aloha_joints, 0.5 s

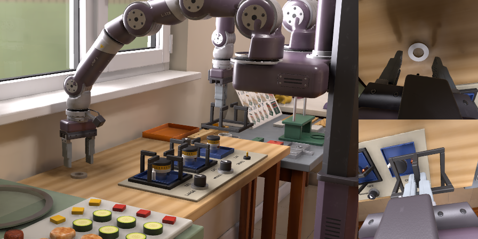R joints 9 25 38 112 0 4 -8, 338 -234 170, 0 0 -100, -1 -100 0, 10. L joints 8 78 18 46 0 39 -30, 560 263 48, -1 0 -100, -37 -93 0, 62. Torso joints 876. Base. Camera -432 1540 514, 45 -87 -21, -88 -47 3
[0.147, 1.353, 0.321, 0.795, -0.004, 0.678, -0.526, 0.65, 0.161, 0.442, 0.669, 1.960, -0.008, 0.069, -0.147, 0.10, 0.876, 0.000, 0.000, 0.000]

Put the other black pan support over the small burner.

[0.147, 1.350, 0.324, 0.798, -0.003, 0.674, -0.527, 0.65, -0.048, 0.654, 0.690, 1.760, -0.060, 0.042, 0.116, 0.01, 0.876, 0.000, 0.000, 0.000]
